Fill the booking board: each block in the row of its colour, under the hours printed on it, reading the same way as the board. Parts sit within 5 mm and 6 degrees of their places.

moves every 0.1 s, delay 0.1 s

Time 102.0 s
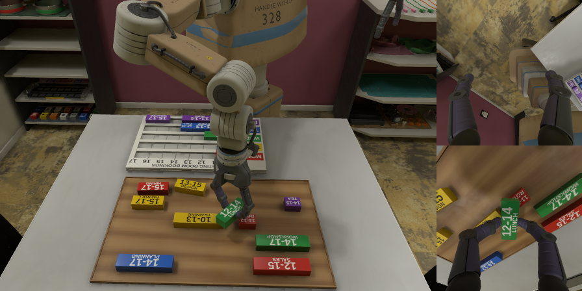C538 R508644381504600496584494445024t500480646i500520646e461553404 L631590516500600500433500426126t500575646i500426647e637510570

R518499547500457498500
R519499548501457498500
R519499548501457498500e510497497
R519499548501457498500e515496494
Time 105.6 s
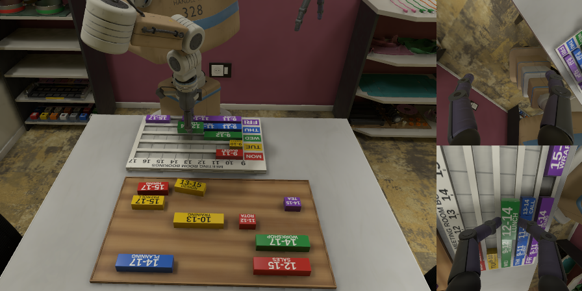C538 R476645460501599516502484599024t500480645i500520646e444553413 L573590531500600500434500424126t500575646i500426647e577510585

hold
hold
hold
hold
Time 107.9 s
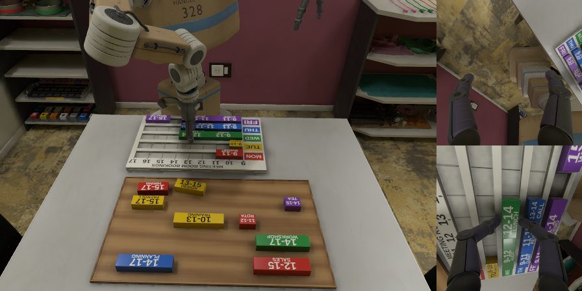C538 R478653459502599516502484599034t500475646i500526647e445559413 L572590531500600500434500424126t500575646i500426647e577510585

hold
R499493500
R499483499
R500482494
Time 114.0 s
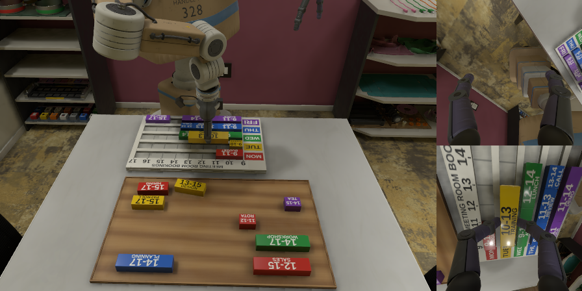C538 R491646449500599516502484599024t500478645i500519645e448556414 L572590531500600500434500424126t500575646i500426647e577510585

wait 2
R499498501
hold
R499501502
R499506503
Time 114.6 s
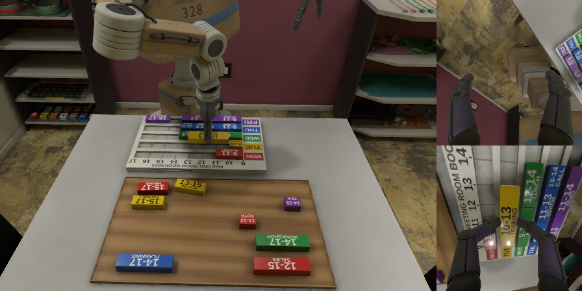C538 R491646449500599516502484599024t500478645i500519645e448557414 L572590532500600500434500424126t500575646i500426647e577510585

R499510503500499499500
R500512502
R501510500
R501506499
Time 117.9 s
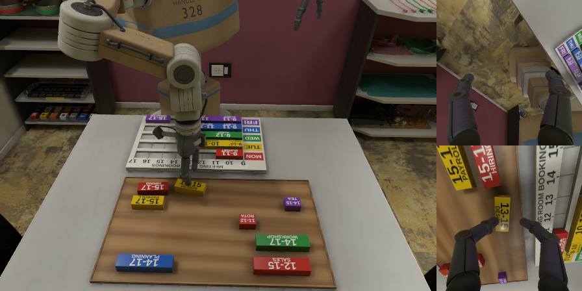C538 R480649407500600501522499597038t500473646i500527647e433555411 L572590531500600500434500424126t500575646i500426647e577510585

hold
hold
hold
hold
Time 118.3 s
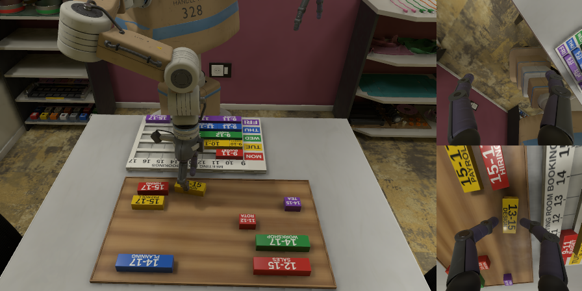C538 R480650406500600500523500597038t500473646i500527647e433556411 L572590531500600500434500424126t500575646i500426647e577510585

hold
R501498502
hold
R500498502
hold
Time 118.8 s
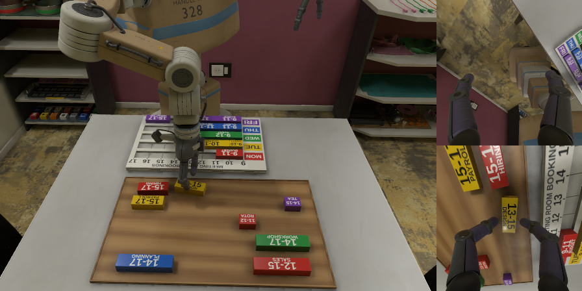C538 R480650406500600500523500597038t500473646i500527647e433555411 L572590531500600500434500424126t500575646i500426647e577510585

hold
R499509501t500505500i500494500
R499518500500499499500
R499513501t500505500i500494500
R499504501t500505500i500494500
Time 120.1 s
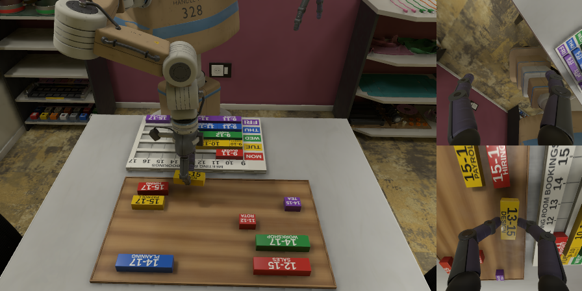C538 R479646408501600499503501600024t500479646i500520646e430552411 L572590531500600500434500424126t500575646i500426647e577510585

R494495520498458500500e496494500
R494498521498455499500
R494499522498455499500
R493499522499454499500
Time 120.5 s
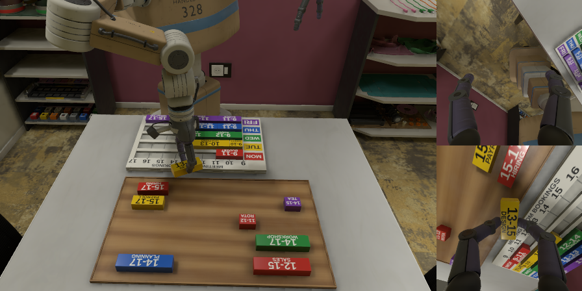C538 R476644418503600497437505577024t500479646i500520646e427551411 L572590531500600500434500424126t500575646i500426647e577509585

R493498522499454499500
R493498521499454498500
R494498521500455498500
R494499521500455498500e495500501
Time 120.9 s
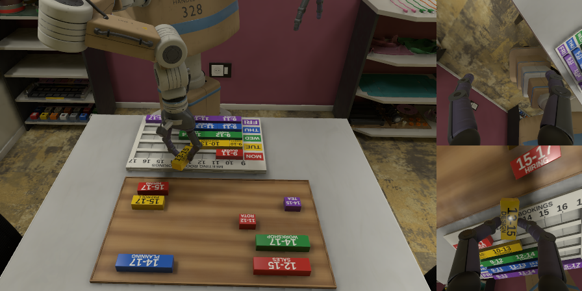C538 R474644427508600499402508518024t500479646i500520646e423551411 L572590531500600500434500424126t500575646i500426647e577509585

R494499521500454498500e495497500
R493498521501455498500
R493498521501455498500
R494499521502454498500
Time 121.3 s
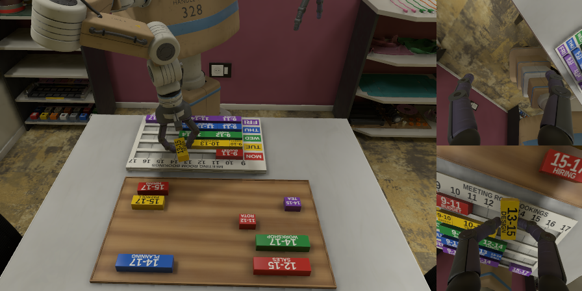C538 R471644434509599505409510460024t500479646i500520646e421551412 L572590531500600500434500424126t500575646i500426647e577510585

R494499521502454498500
R494499521502455498500
R495501520502457499500e513499499
R496504518502461499500e517500500
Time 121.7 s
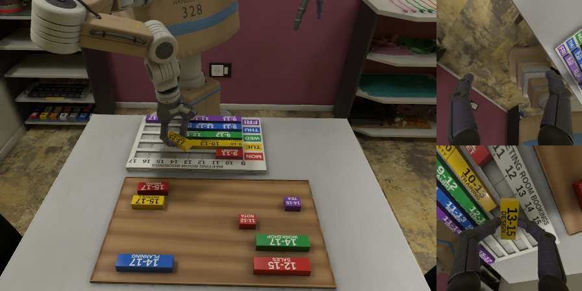C538 R468645444506599513456514411024t500479646i500520646e423551411 L572590531500600500434500424126t500575646i500426647e577510585

R496503514501469500500e515502499
R496501511501478500500e511500499
R498500506501488500500
hold
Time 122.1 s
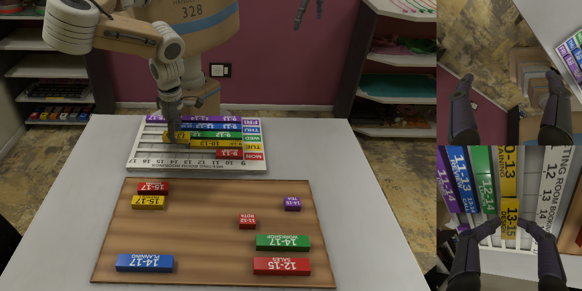C538 R467646449500599516496516401024t500479646i500520646e428552411 L572590531500600500434500424126t500575646i500426647e577510585

hold
R499498501500500500500
hold
R500501501500500499500
R500506501
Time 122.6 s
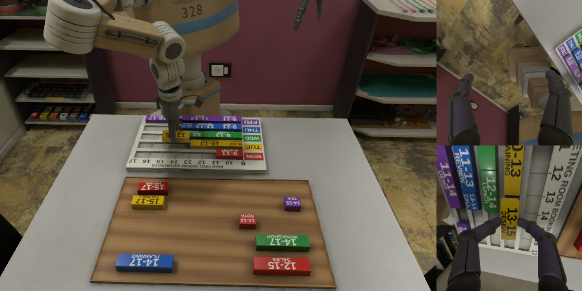C538 R467647449500599516498516401024t500479646i500520646e428552411 L572590531500600500434500424126t500575646i500426647e577510585

R500510501500500499500
R500513501
R500511500
R501505500
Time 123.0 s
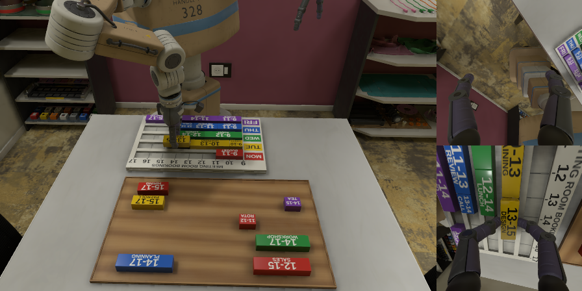C538 R467652449501599517498517401024t500479646i500520646e428555411 L572590531500600500434500424126t500575646i500426647e577510585

R501502500
R501502501
R501502501
hold
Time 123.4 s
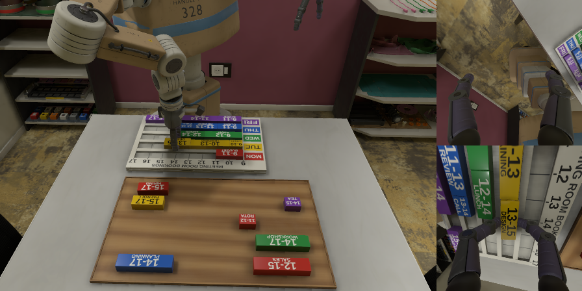C538 R467653449501599517498517401024t500479646i500520646e429556411 L572590531500600500434500424126t500575646i500426647e577510585

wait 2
Rt500509497i500487496
Rt500501500i500499500
Rt500498500i500502500
Rt500496500i500504500
Rt500495500i500506500
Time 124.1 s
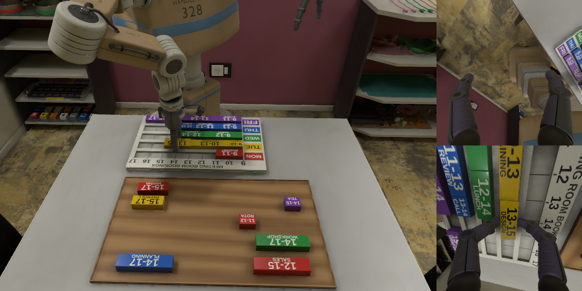C538 R468653449501599516498516401029t500476646i500522646e429556411 L572590531500600500434500424126t500575646i500426647e577510585

Rt500495500i500507500
Rt500497500i500507500
Ri500506500
R499493501
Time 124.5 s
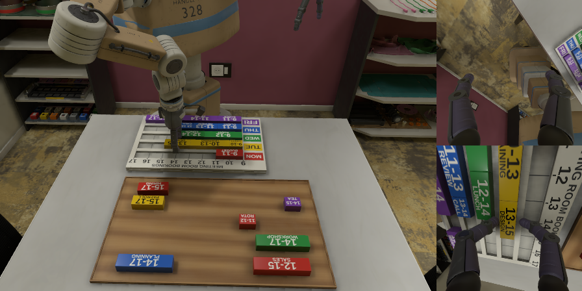C538 R468653449501599516498516401037t500473646i500527646e429556411 L572590531500600500434500424126t500575646i500426647e577510585

R499483500i500504501
R498482495499505500500i500499501
R496490489499512500500t500501500
R492495481499521500500i500497500
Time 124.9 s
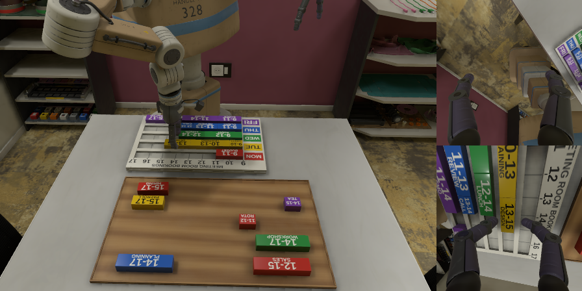C538 R467648446502599516490516402041t500472646i500529647e425553411 L572590532500600500434500424126t500575646i500426647e577510585

R489495472498530500500
R487495466498537501500
R486496463498541502500
R486498462498542502500e475499506
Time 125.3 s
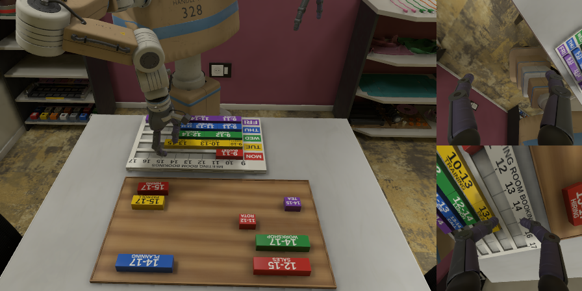C538 R461646429509599510435513426039t500473646i500527647e410553413 L572590531500600500434500424126t500575646i500426647e577510585

R486499461498542502500e480499506
R486499461498542502500e485500505
R486499462498542503500
R486498461498542503500
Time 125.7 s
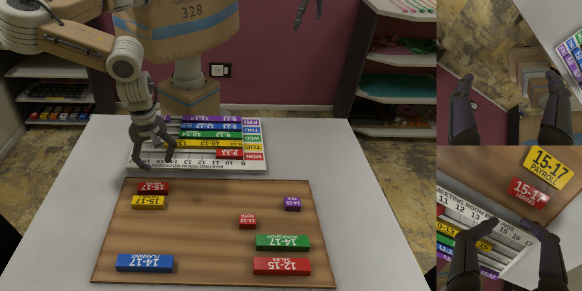C538 R456647411509600502402509480039t500473646i500527647e402553416 L572590531500600500434500424126t500575646i500426647e577510585

R486498462499542503500
R486498461499543502500
R486498461500543502500
R486498461500543503500
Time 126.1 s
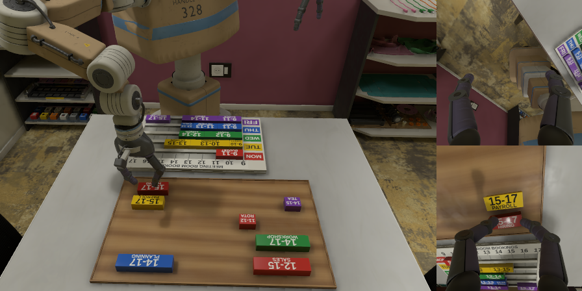C538 R450647396506600498407506536038t500473646i500527647e402554416 L572590531500600500434500424126t500575646i500426647e577510585

R487498460500543503500
R487499461501542502500e520498492
R487498461501542502500
R487498461501542502500
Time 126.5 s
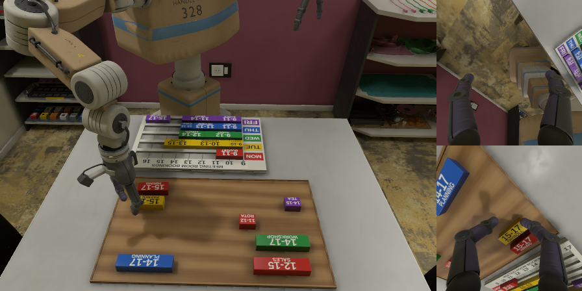C538 R444647375501600499454501589038t500473646i500527647e410554413 L572590531500600500434500424126t500575646i500426647e577510585

R487501464501539501500
R489502470500533501500
R491500477500526501500
R495498486500517501500
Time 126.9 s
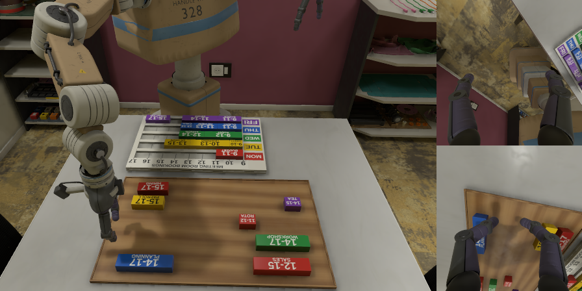C538 R440648364500600501495499600038t500473646i500527647e424558411 L572590531500600500434500424126t500575646i500426647e577510585

R498498495
R499498500
hold
hold
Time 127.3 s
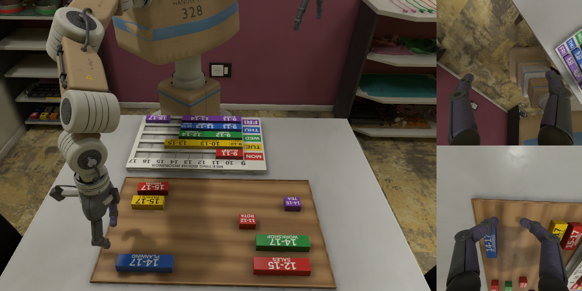C538 R440648362499600501501499600038t500473646i500527647e428559411 L572590531500600500434500424126t500575646i500426647e577510586

hold
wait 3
B503500500
B510502500
B520504500
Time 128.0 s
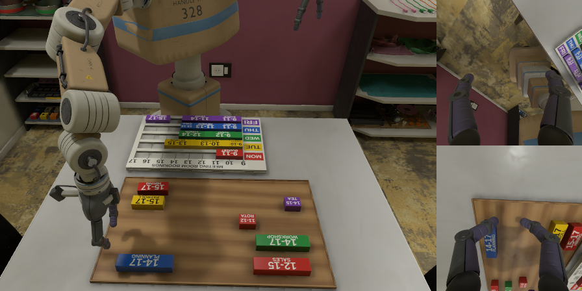C538 R441648361499600501501499600038t500473646i500527647e429559410 L573589531500600500434500425126t500575646i500426647e578510584

R502498502 B528506500
B533506501
B535507501
B533506500
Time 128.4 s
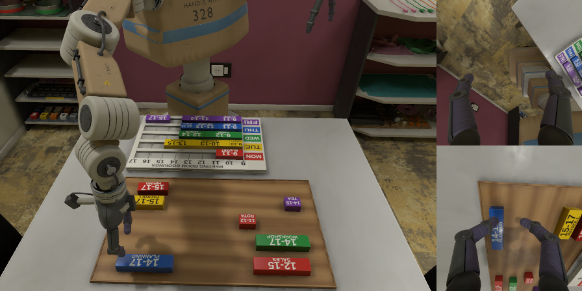C538 R453648355499600501501499600038t500473646i500527647e442559403 L585590524500600500435500424126t500575646i500426647e590510577

B527505500
B518504501
hold
hold
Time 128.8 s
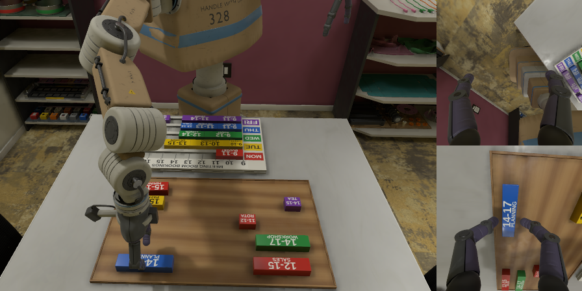C538 R462648349499600501501499600038t500473646i500527647e448559399 L594590519500600500435500424126t500575646i500426647e597510574

hold
hold
hold
hold
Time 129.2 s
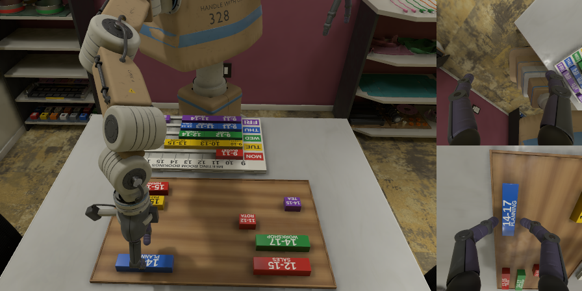C538 R461648350499600501501499600038t500473646i500527647e448559399 L593590520500600500435500424126t500575646i500426647e597510574

hold
hold
hold
hold
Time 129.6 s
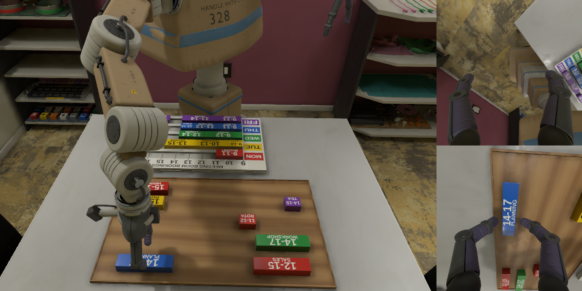C538 R461647350499600501501499600038t500473646i500527647e448559399 L593590520500600500435500424126t500575646i500426647e597510574

R498513503t500505500i500494500
R495525503499501499500i500490500
R496518502t500505500i500495500
Rt500505500i500494500
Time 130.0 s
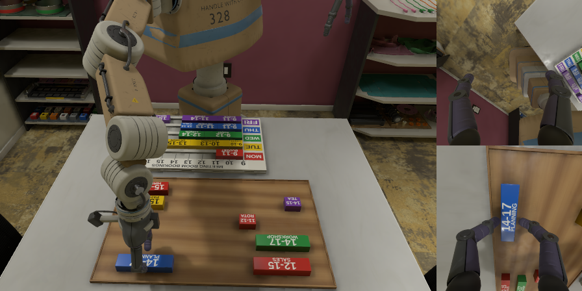C538 R460655350500600500502500600029t500477646i500522647e448563399 L593590520500600500435500424126t500575646i500426647e597510574

Rt500504499i500494498
R500496502t500510496i500484494
R500487502t500516493i500475489
R500477504t500517493i500474489
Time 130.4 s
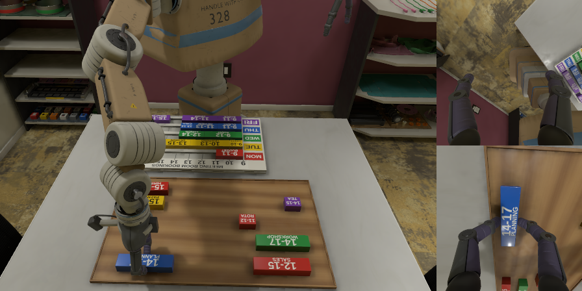C538 R460654350500600500502500600025t500479646i500520646e447562399 L593590520500600500435500424126t500575646i500426647e597510574

R502476513501499500500i500474489
R504481525501497500500
R507485537502495500500
R509490546503494500500
